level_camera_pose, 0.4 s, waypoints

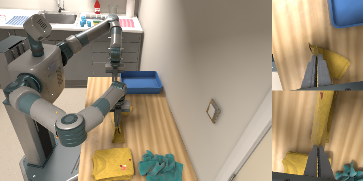R -38 863 798, 0 100 0, 99 0 13, 3. L -86 864 1186, -1 100 1, 99 1 12, 4. Base. Camera 1798, 5 61 79, 100 -8 0
R490716450500600500599500513003 L478716546499600501599501512004 B500500500

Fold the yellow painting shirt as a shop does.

R500723451501600500599499513000 L489723548500600500599500513003
